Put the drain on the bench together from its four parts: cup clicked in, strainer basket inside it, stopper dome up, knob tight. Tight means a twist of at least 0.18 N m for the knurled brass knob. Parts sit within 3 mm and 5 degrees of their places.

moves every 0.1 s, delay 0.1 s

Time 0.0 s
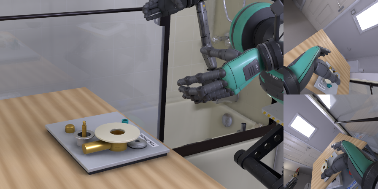C519 R521561641484513402402512518096t515488623i521606624m504606625r487607622l472604602e576632673 L532566493418515555545457579096t515512623i521394624m504394625r487393622l472396602e611628484

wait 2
Li501500500r500511501l500502501
Li502500500m501500500r500542494l502524507
Lm502500500r502564467l506554496
Lr503553448l507562468
Li501500500r502525453l504539454
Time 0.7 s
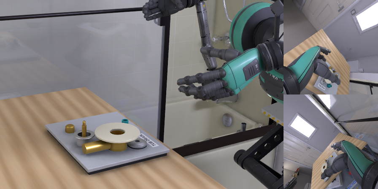C519 R521561641484513402402512518096t515488623i521606624m504606625r487607622l472604602e576632673 L531565493418515555545457579096t515512623i523395624m505394625r488448604l476435606e611628484

Lr501504475l502513462
Ll500499483
Li500502501r500500497
L497499502499501499500t500494501i500509501m500506500l501500498
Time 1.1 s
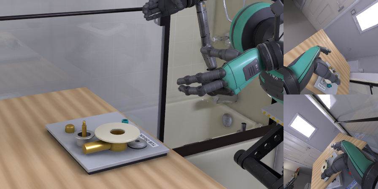C519 R521561641484513402402512518096t515488623i521606624m504606625r487607622l472604602e576632673 L532565493418515555545457579096t515512623i524395624m506394625r490460568l478461561e611628484

L493499505497502498500t500489501i500514501m500512500
L485502510493503496500t500488501i500512500m500512500
L477507516490504494500t500487500i500510499m500512500
L469512521488506493500t500487500i500511500m500512500
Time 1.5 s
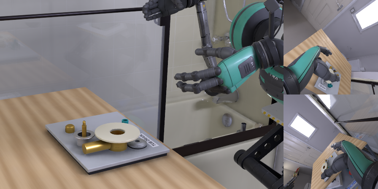C519 R521561641484513402402512518096t515488623i521606624m504606625r487607622l472604602e576632673 L529566495420520556545460579082t515502624i524408626m506404625r490460566l479461560e609626483

L464517525486507492500t500487500i500512500m500512500
L462521526485508492500t500487500i500513500m500512500
L461524527485507491500t500489500i500512500m500512500
L461525527485507491500t500490500i500511500m500512500
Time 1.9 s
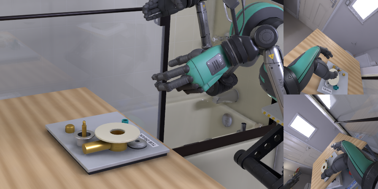C519 R521561641484513402402512518096t515488623i521606624m504606625r487607622l472604602e576632673 L515573505428539557549470582053t515487624i523422625m506418625r490460566l479461560e603620481

L461525528485507491500t500491500i500505500m500511500
L462526528485508492500t500496500i500504500m500505500
L462527528485507492500t500497500m501503500
L462528527485507492500t500501500i500501500
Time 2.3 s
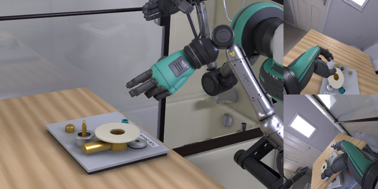C519 R521561641484513402402512518096t515488623i521606624m504606625r487607622l472604602e576632673 L500584516440559554554481582030t515477624i524431625m506432625r490460566l479461560e594615484

L462528527485507491500t501489498i499506499m500507498r500499498l500500498
L463529527485507491500t500498500i500501500m500501500r500499500l500500499
L464529527485507491500t501490498i500505499m499505499r500499499l500500499
L467528524486507492500t499503501i501497501m500497501r500500501l500500501
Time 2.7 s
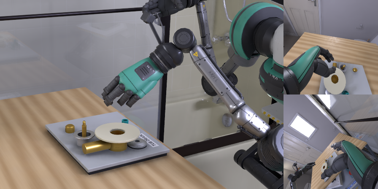C519 R521561641484513402402512518096t515488623i521606624m504606625r487607622l472604602e576632673 L485596526453576545560491579020t516471624i523436625m506436624r490460565l479461559e583609491

L471526522486507492500
L478521517488506494500
L486515512491505495500i500499500
L493510506495503497500t500501500
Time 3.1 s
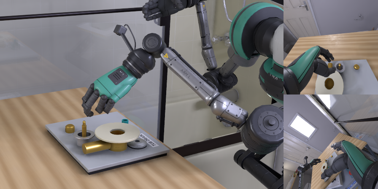C519 R521561641484513402402512518096t515488623i521606624m504606625r487607622l472604602e576632673 L473608535467589531568499574025t515473624i524433626m506433625r490460566l479461560e574602501

L498506502e498497501
L500503500
hold
L500500500
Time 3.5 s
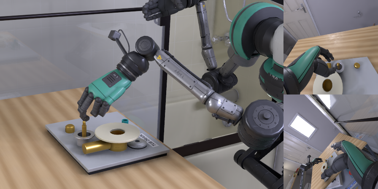C519 R521561641484513402402512518096t515488623i521606624m504606625r487607622l472604602e576632673 L472611536470591529569500572026t515474624i524433626m506433625r490460566l479461560e573602502

hold
L500500500
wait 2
L500500500
L498505502
L496510504
L494516506
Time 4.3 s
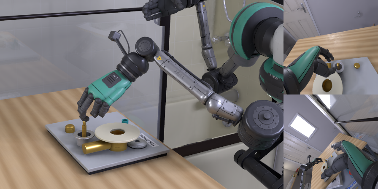C519 R521561641484513402402512518096t515488623i521606624m504606625r487607622l472604602e576632673 L472612536470591529569500572026t515474624i524433626m506433625r490460566l479461560e573602502

L494518507
L494519507
L495516506
L496512504
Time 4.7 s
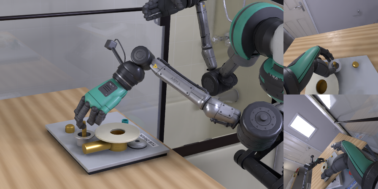C519 R521561641484513402402512518096t515488623i521606624m504606625r487607622l472604602e576632673 L469619538470591529569500572026t515474624i524433626m506433625r490460566l479461560e573604505

L498508503
L499504501
hold
hold
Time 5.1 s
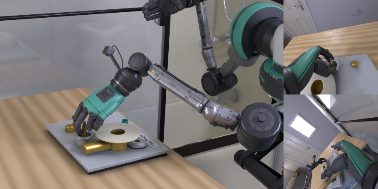C519 R521561641484513402402512518096t515488623i521606624m504606625r487607622l472604602e576632673 L468622540470591529569500572026t515474624i524433626m506433625r490460566l479461560e573605506

hold
Lt500495500i500506500m500505500
hold
Lt500495500i500506500m500505500
Lt500495500i500506500m500505500
Lt500496500i500506500m500505500
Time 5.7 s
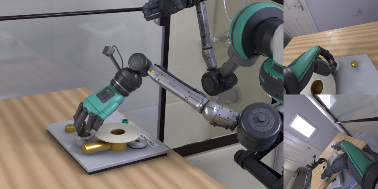C519 R521561641484513402402512518096t515488623i521606624m504606625r487607622l472604602e576632673 L468622540470591529569500572015t515469624i524439626m506438625r490460566l479461560e573605506

Lt500495500i500507500m500505500
Lt500495500i500507500m500506500
Lt500495500i500502499m500505500
Lt500498499i499504498m500501499
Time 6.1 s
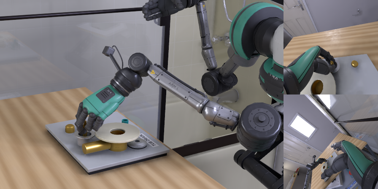C519 R521561641484513402402512518096t515488623i521606624m504606625r487607622l472604602e576632673 L468622539470591529569500572006t515465625i525445627m506444626r490460566l479461560e573605506

Lt500494498i498505498m500502498r500500499l500500499
Lt501491497i498507498m500503498r500500497l501500497
Li499506498
Lr500500497
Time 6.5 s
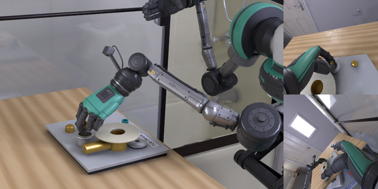C519 R521561641484513402402512518096t515488623i521606624m504606625r487607622l472604602e576632673 L468622540470591529569500572005t515464625i524446626m506444625r490460564l479461558e573605506

Lr500500497l501500497
hold
Lt501491497m499504498r500500497
Lr500500497l500500498
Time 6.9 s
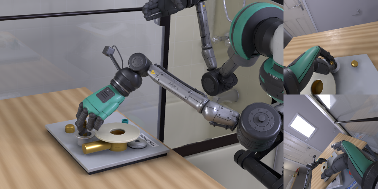C519 R521561641484513402402512518096t515488623i521606624m504606625r487607622l472604602e576632673 L468622540470591529569500572004t515464625i525446626m507444625r490460561l479461555e573605506

hold
L497498500r500499497l500499498
L494494501
L494483501
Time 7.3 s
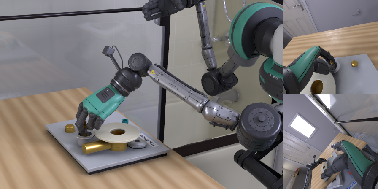C519 R521561641484513402402512518096t515488623i521606624m504606625r487607622l472604602e576632673 L467622539470591529569500572004t515464624i525446626m506444625r490460559l479461553e573605506

L499472500499500501500t502491497r499499499l500499499
R501499500 L509463500497501501500e497486493
L520461500495502502500
L533469499493502503500r500499499l500499499
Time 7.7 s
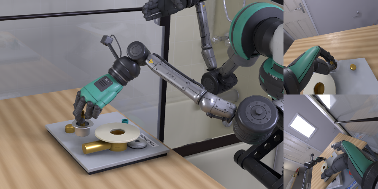C519 R521561641484513402402512518096t515488623i521606624m504606625r487607622l472604602e576632673 L468611540469591527570502572003t515463624i525446626m506444625r490459557l478459552e571599505

L543481499491503503500
L545494499491503503500
L540501499492503502500
L530507499493502501500e514508483
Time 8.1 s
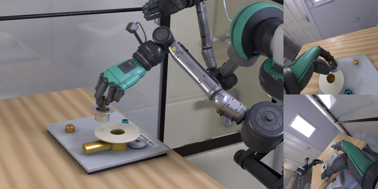C519 R521561641484513402402512518096t515488623i521606624m504606625r487607622l472604602e576632673 L482604539466592519571513569003t515463624i525446626m506444625r490458556l478458551e575603498

L520508500495502501500
L511508500497501500500
L504506500
L501503500
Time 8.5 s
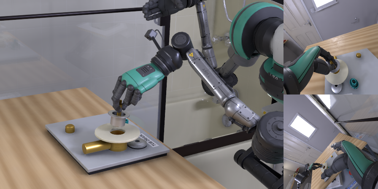C519 R521561641484513402402512518096t515488623i521606624m504606625r487607622l472604602e576632673 L491607539464592513573519566003t515463624i525446626m506444625r490458556l478458551e580606493

hold
hold
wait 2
L500501500499500501500
L500503500497500501500
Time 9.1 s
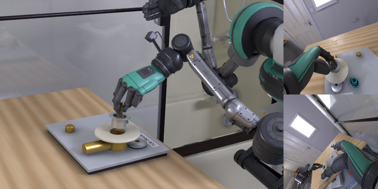C519 R521561641484513402402512518096t515488623i521606624m504606625r487607622l472604602e576632673 L491608539465593513573519566003t515463624i525446626m506444625r490458556l478458551e580606493

L500505499496500501500t502492498i498506498m500505498r500499500
L500504499495499501500
L500505499
L500504500
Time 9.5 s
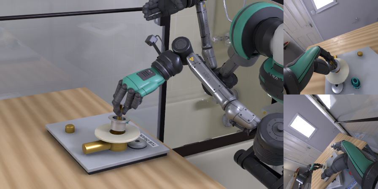C519 R521561641484513402402512518096t515488623i521606624m504606625r487607622l472604602e576632673 L491610538463593508572523565003t515463624i525446626m506444625r490457556l478458551e580606493

L501504501
L503502502501500499500
L501501500503500496500
L499501497506500494500
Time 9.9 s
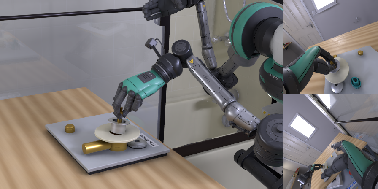C519 R521561641484513402402512518096t515488623i521606624m504606625r487607622l472604602e576632673 L492611539464593508572523565003t515464624i525447626m506444625r490457556l478458551e580607493

L496502494507500493500
L496502494506500493500
L495501496505501494500
L495500498505501495500
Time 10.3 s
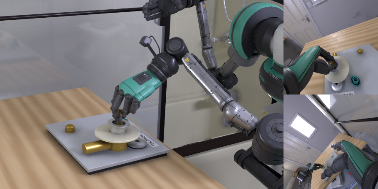C519 R521561641484513402402512518096t515488623i521606624m504606625r487607622l472604602e576632673 L490612537473595516574510567003t515463624i525447626m506445625r490457556l478458551e579607494

L497500500
L499499501
L501500501
L502501500
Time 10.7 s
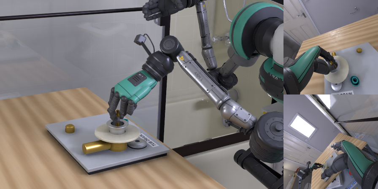C519 R521561641484513402402512518096t515488623i521606624m504606625r487607622l472604602e576632673 L489613537477595519575505566003t515464624i525447626m506445625r490457556l478458551e579606495

L501503500
L500505500
L500506500
L500506500
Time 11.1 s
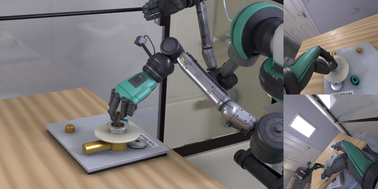C519 R521561641484513402402512518096t515488623i521606624m504606625r487607622l472604602e576632673 L490614537476595519575505566003t515464624i525447626m506445625r490457556l478458551e580607495

L500505500
L500505500
L500506500
L500506500
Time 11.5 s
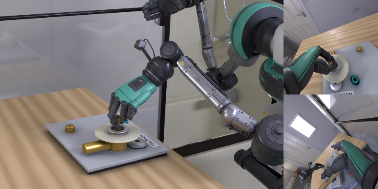C519 R521561641484513402402512518096t515488623i521606624m504606625r487607622l472604602e576632673 L490617537476595519575505566003t515464624i525447626m506445625r490457556l478458551e580608495

L501504500
Lt500491497
hold
hold
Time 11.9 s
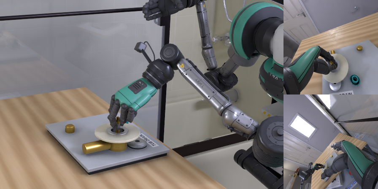C519 R521561641484513402402512518096t515488623i521606624m504606625r487607622l472604602e576632673 L490618537476595519575505566003t515463624i525447626m506445625r490457556l478458551e581609495

L500500500499500498500t500494498i499504499m500503498
L500499501497500497500t500498500i500501500m500501500
L499498501495500494500t500501500i500499500m500499500e490487504
L499498502493500491500t500502500i500499500m500499500e486479504
L498499502491500489500t500502500i500498500m500498500e484473505
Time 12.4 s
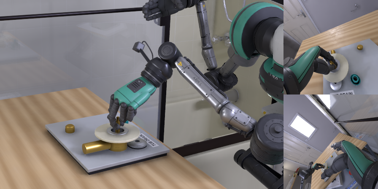C519 R521561641484513402402512518096t515488623i521606624m504606625r487607622l472604602e576632673 L490618537482597515575504566005t515465625i525445626m506444626r490457556l478458551e577604496

L498500502491500489500t500503500i500497500m500497500e485473507
L498502501492500490500t500506500i500491499m500493500r500501502l500501501e487475507
L498505500493500491500t500511500i499486499m500489500l500502504
L499504499495500494500t500511500i499486500m500488500r500502506l500501503
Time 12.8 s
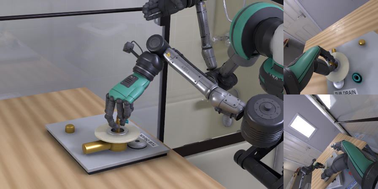C519 R521561641484513402402512518096t515488623i521606624m504606625r487607622l472604602e576632673 L489618537495600504575501566012t515468624i525442626m506440625r490457556l478458551e573596498

Lt500507500i499491500r500501504l501501505
hold
L500500500r500500502l500500503
Lr500500502l500500502
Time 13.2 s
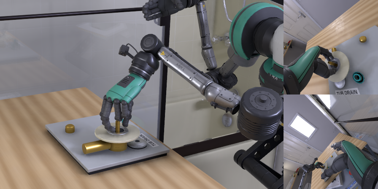C519 R521561641484513402402512518096t515488623i521606624m504606625r487607622l472604602e576632673 L489619537500600500575500566034t515478624i524429625m506428625r490459562l479460556e571594500

L500501500r500500502
L500503500r500500502l500500502
L500505500r500500502
L500506500l501500501
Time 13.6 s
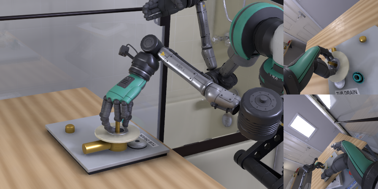C519 R521561641484513402402512518096t515488623i521606624m504606625r487607622l472604602e576632673 L489620537500600500575500566035t515478624i524428625m506428625r490459564l478460558e571595500

L500509500m501500500r500500501
L500511500l501501500
L500513500
L500515499
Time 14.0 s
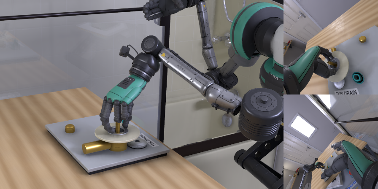C519 R521560641484513402402512518096t515488623i521606624m504606625r487607622l472604602e576632673 L489620537499600500575501566034t515477624i524428625m506428625r490459565l479461559e571595500

L500517499i500501500
L500520499
L500522499
L500524499t501496500i500502500m500502500l500500499
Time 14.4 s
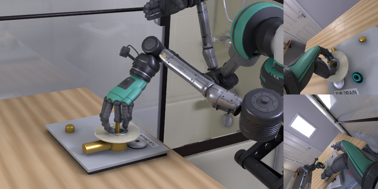C519 R522560642484513402402512518096t515488623i521606624m504606625r487607622l472604602e576632673 L489620537498600500575501566034t514477624i524428625m507428625r490459565l479461559e571595500

L500527499t501492499i499504499m500504499r500500497l500500497
L497502499500500499500l501500497
Lr500500497
R496501499 Lr500500497l501499498
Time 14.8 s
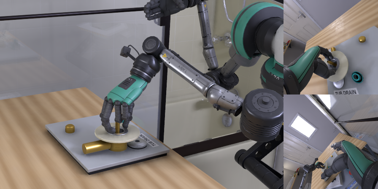C519 R521561642484513402402512518096t515488623i521606624m504606625r487607622l472604602e576633673 L489620537499600501575500566027t515472623i523429625m507431624r490459563l479461557e571596500

Li500502500m500501500l500500498
Lt501497500r500500497l500500498
Lr500500497l500500498
R499500499
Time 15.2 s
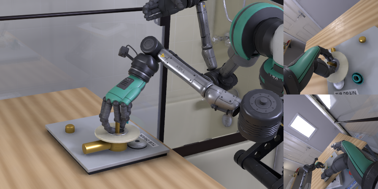C519 R521561642484513402402512518096t515488623i521606624m504606625r487607622l472604602e576633673 L488620537499600500575501566023t515470623i523432624m507432624r490460560l479461555e571596500

L500500500501502501500t500501500i500499500m500499500r499500500
L500498501502504501500t500505501i501497501m500497501r500500502l500500502
L501494504504508501500t500509501i501494501m500495501r500500506l500501505
L502491507505512502500t500509501m500495501
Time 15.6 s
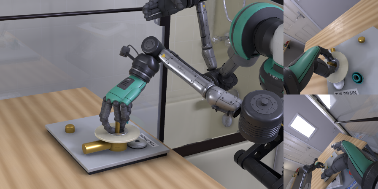C519 R521561641484513402402512518096t515488623i521606624m504606625r487607622l472604602e576632673 L488620538498600502578500563027t515472624i523431625m507431624r490460560l479461554e572596499

L503490509507515502500r500500504
L504491509508516502500r500500502l500500502
L503491510508517502500r500500502
L503492510508517502500
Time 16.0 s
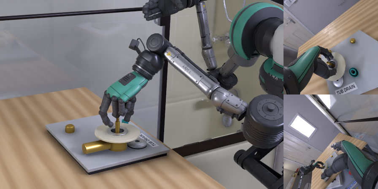C519 R521561641484513402402512518096t515488623i521606624m504606625r487607622l472604602e576632673 L490616542497599512589497545038t515480624i524427625m507427625r490460565l479462559e575598494

L503493510508518502500
L503494509508518502500e508503490
L503495510508517502500
L503495510508517502500
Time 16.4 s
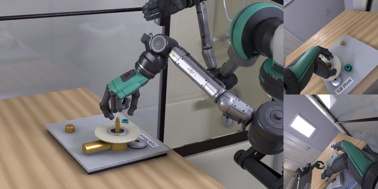C519 R521561641484513402402512518096t515488623i521606624m504606625r487607622l472604602e576632673 L491613546499597523598496521038t515480624i524427625m507427625r490460566l478461559e578599491

L503496510509517502500
L502496509509517502500
L502498508508516502500
L502499507507516502500
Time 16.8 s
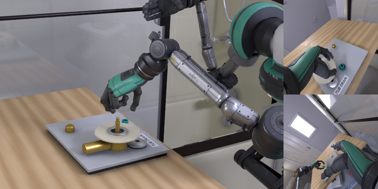C519 R521561641484513402402512518096t515488623i521606624m504606625r487607622l472604602e576632673 L492612550503594533600497500038t515480624i524427625m507427625r490460566l478461559e579602490

L502500505506513502500
L501501503505510501500
L500502501
L500505501501502500500
